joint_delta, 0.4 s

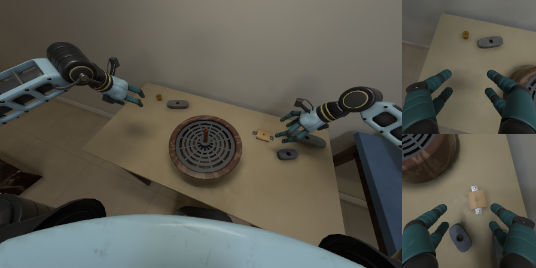R joints 55 73 -58 103 98 -72 47, 483 -290 118, 15 41 -90, 92 -39 -2, 75, tips 18 -46 131, 19 45 131, -19 46 131, -19 -46 131. L joints 82 83 -75 123 -105 74 -50, 491 327 206, 48 -2 -88, -3 -100 0, 61, tips 19 39 131, 19 -38 131, -19 -39 131, -19 39 131. Torso joints 636. Base. Head 7 56. Camera 123 9 564, 55 7 -83, 12 -99 0

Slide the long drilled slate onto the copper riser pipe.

R491479487223642485178501t500500500i500500500m500500500r500500500 L501499501499501502500501t500500500i500499500m500500500r500500500 T499 B500500500 E500500
